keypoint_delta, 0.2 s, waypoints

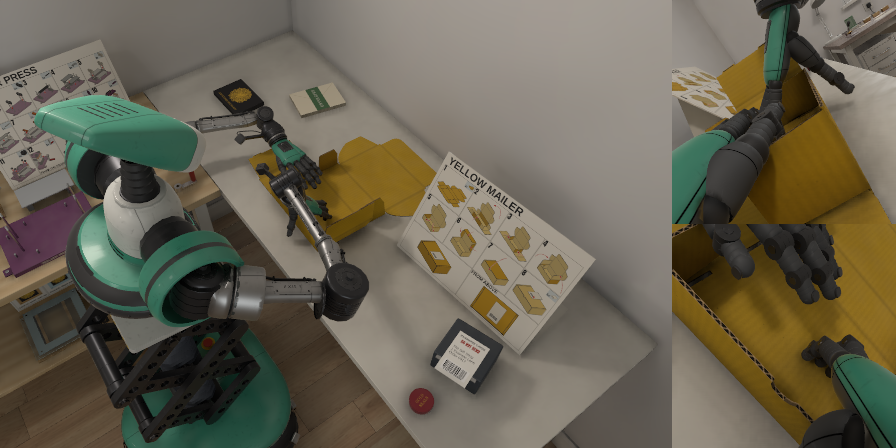R -117 1236 947, -24 94 -24, 65 34 68, 96, tips 12 20 128, 21 131 105, 4 134 103, -12 131 104, -31 125 83. L -132 1253 1110, 21 87 -45, -55 49 67, 29, tips 55 -104 74, 27 -143 97, 4 -153 102, -18 -145 98, -40 -123 85. Base. Camera 2061, -1 79 61, 100 1 0

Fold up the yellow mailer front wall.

R506519502488480489483501481t502500500i500499501m499496504r500500500l500499501 L500506500499501503504497497t502501500i500499499m500501501r500500500
